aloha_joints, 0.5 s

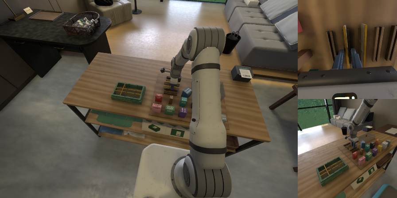R joints -11 51 92 0 37 -79, 635 107 42, 0 0 -100, 100 -1 0, 18. Torso joints 549. Base. Camera -5 164 770, 56 11 -82, 19 -98 0
[-0.184, 0.891, 1.614, 0.003, 0.638, -1.378, 0.17, 0.549, 0.000, 0.000, 0.000]

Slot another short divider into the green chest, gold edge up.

[-0.184, 0.893, 1.614, 0.003, 0.636, -1.378, 0.02, 0.549, 0.000, 0.000, 0.000]
